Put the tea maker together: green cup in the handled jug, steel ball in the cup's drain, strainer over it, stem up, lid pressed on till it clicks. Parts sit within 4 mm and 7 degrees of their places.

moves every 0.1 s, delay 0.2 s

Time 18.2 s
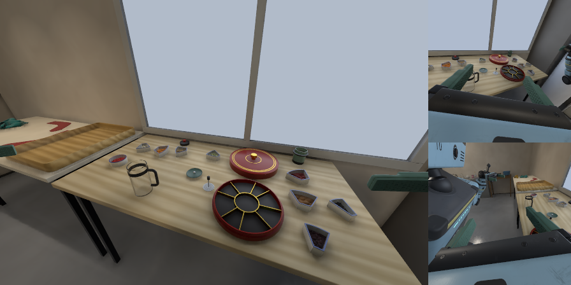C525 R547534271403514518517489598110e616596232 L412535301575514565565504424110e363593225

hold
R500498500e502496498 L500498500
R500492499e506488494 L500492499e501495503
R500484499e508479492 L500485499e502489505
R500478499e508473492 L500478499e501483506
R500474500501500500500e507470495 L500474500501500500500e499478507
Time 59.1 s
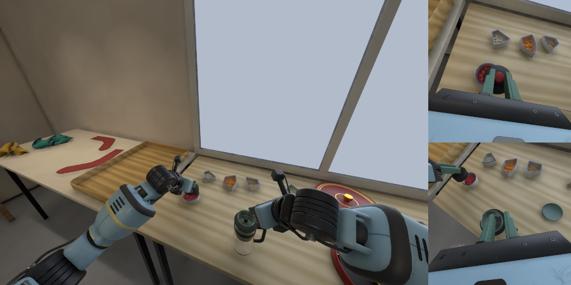C525 R537599333476573564594500535019e614574257 L478612372533569564589500454020e409604286

R549498530502510500500 L531485462500511500500
R549499530502511500500e508494494 L531485462499511500500
R547499529501511501500e505494497 L531484463499510499500
R539498524501510501500e502496499 L532485462500510499500
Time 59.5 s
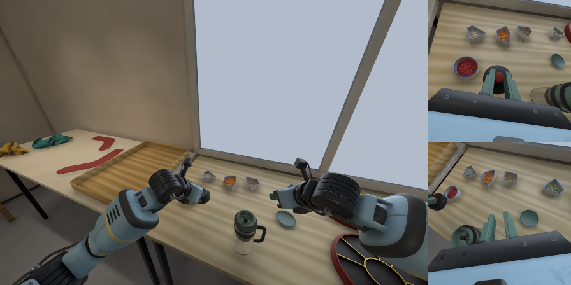C525 R559598346485572568598500522019e619572253 L492606355543569558580500440020e411605287

R528498518502507500500e501497500 L531485462500510500500
R515499509501504499500 L531485462500510500500
L529485464500510500500
R500500500 L523488470500508500500
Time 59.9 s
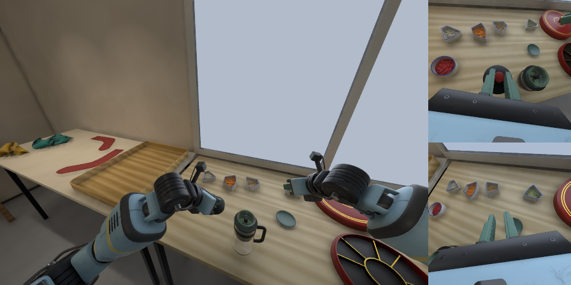C525 R572598353492571570599500512019e620571252 L505599338551569551571500429020e418606288

L516492480500506500500
L509496490
L503499497
hold
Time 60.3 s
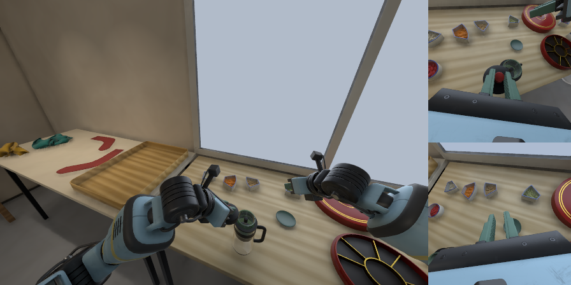C525 R572598353492571570599500511019e619571252 L513595328556569546564500423020e423605290

hold
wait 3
L508500501
L518501501
L527501501
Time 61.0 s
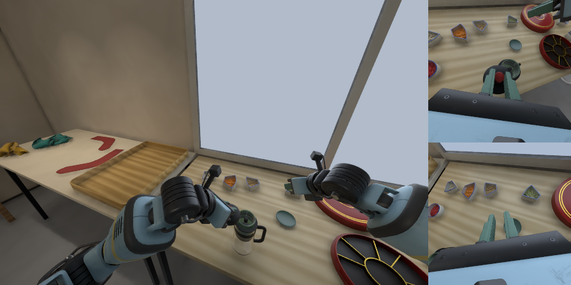C525 R572598353492571570599500511019e620571252 L514595328556569546564500423020e424605290

L531502501
L524506501
L514509501
L506510500
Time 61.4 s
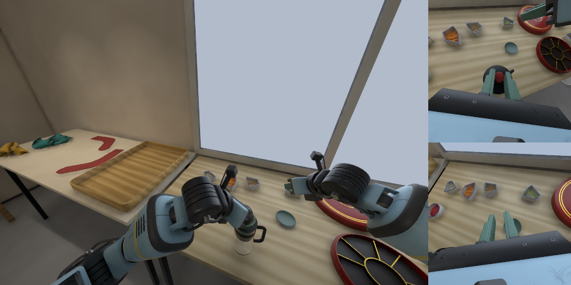C525 R572598353492571570599500511019e619571252 L526597329555569547564500423020e434605292

L502510500
L500506500
hold
hold
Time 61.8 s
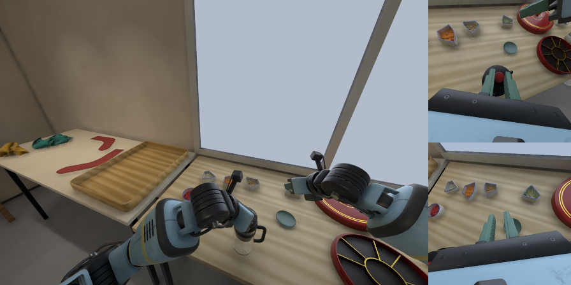C525 R572598353492571570599500511019e619571252 L527601329556569547564500423020e434606290

hold
L500505500
L500510500
L500512500
L500515500
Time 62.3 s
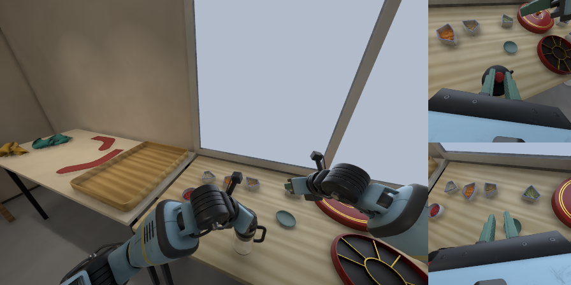C525 R572598353492571570599500511019e620571253 L527602329556568547564500423021e434607290

L500516500
hold
hold
L500515500
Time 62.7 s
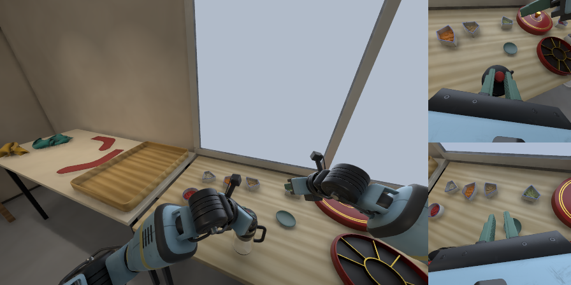C525 R572598353492571570599500511019e620571253 L527602329557566548564501423021e433608289

L500516500
L500517500
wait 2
L500512500
L500506500
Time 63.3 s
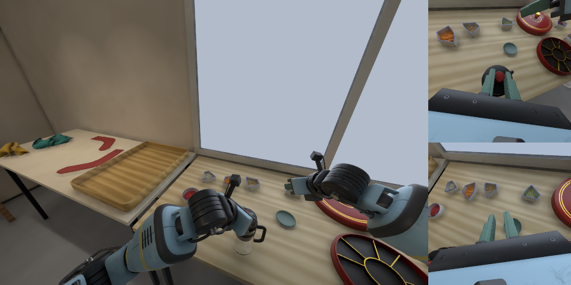C525 R572598353492571570599500511019e620571253 L528602329558566548564501423021e432608289

L500501500
L500496500
L500495500
hold
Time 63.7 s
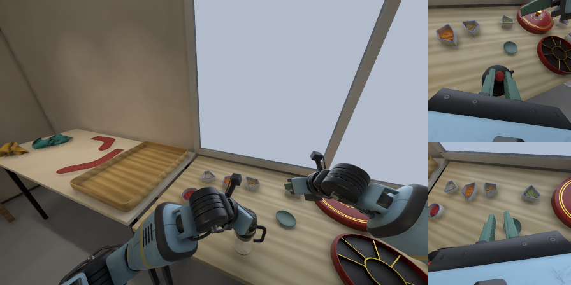C525 R572598353492571570599500511019e619571252 L527602329556568547564500423021e434607290

R500500500
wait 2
L500503500
L500505500
L500504500
